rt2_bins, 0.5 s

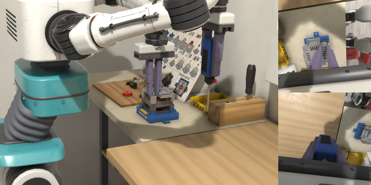R 438 -273 244, 0 0 -100, 1 100 0, 42. L 385 -19 106, 0 0 -100, -100 0 0, 15. Base. Camera -267 -1302 575, 40 86 -31, 91 -42 2

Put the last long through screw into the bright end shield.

0 129 139 128 128 128 128 200 129 132 170 128 128 128 225 128 128 128
